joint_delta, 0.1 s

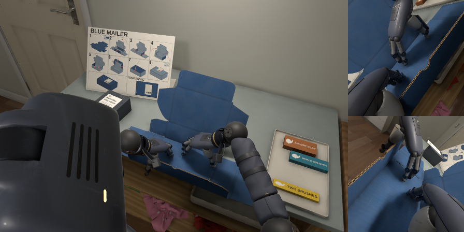R joints 49 22 -47 81 75 -75 -47, 552 -44 815, 2 3 -100, 8 100 3, 96, tips 15 -12 122, 21 105 124, 4 106 125, -13 106 122, -28 103 103. L joints 38 34 -55 120 28 -82 42, 471 80 818, -1 1 -100, -93 38 1, 96, tips 16 12 123, 21 -106 124, 4 -105 125, -13 -107 122, -28 -105 102. Torso joints 642. Base. Camera -27 -184 1601, 67 28 -69, 40 -92 1

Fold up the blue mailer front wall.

R497496495484495502500492t505504501i500500500m498494502r500500500l500501499 L504494498478517497492500t500497500i500499500m500492500r500500500l499500500 T499 B500500500
